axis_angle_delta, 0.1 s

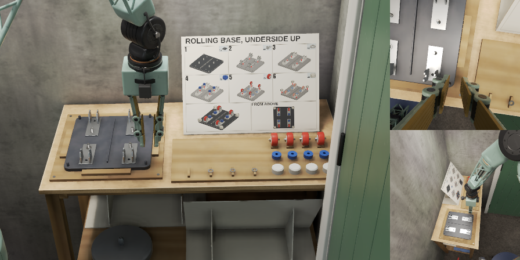R 518 -418 101, 1 2 -100, 1 -100 -2, 26. Base. Camera -916 -568 1145, 81 1 -58, 0 -100 -2

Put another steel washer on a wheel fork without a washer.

position: -1.7 -5.8 -0.1; rotation: -0.95 0.31 -0.09 1.2
